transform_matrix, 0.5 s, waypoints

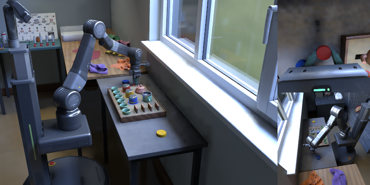R 545 253 757, 0 -1 -100, -2 -100 1, 51. Base. Camera 4 -1598 1584, 26 87 -42, 96 -29 0
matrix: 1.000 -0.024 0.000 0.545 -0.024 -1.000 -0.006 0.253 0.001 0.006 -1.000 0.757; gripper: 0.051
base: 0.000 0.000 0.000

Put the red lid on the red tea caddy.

matrix: 1.000 -0.024 0.000 0.525 -0.024 -1.000 -0.006 0.227 0.001 0.006 -1.000 0.818; gripper: 0.041
